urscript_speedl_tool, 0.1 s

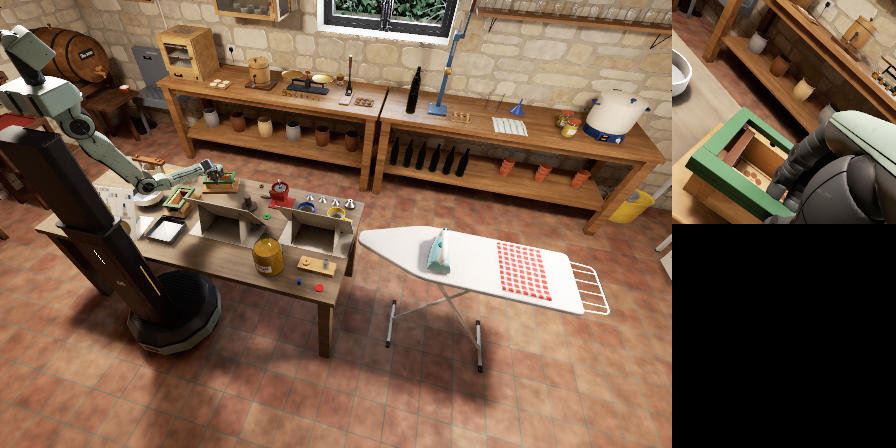R -751 1351 1685, 0 99 10, -6 -10 99, 12, tips 20 39 149, 30 70 150, 8 70 150, -14 51 67. Base. Camera 1447, 2 72 69, 100 -3 0

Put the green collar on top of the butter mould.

speedl(in_tool([-0.002, 0.003, -0.030, 0.00, 0.00, 0.00]), a=5)
rq_move(227)
set_thumb([0.000, 0.000, 0.000])
set_index([0.000, 0.000, 0.000])
set_middle([0.000, 0.000, 0.000])
set_ring([0.000, 0.000, 0.000])
set_base([0.000, 0.000, 0.00])
